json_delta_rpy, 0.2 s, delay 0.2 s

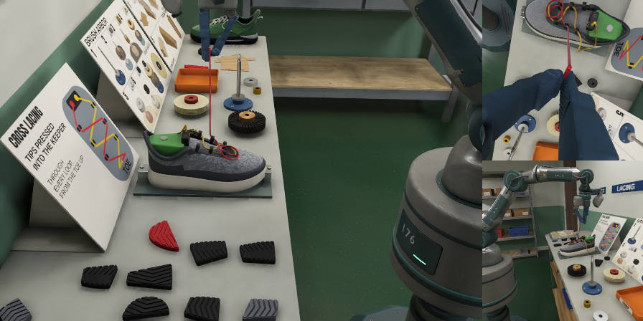R 556 -354 1111, 8 19 -98, 94 -35 1, 2. Base. Camera 849 650 1502, -29 -79 -54, -94 34 2

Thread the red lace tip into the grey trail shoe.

{"arm": {"position": {"x": 0.3, "y": 2.7, "z": 3.9}, "rotation": {"roll": 0.6, "pitch": -0.2, "yaw": 0.0}, "grip": 0.00}}
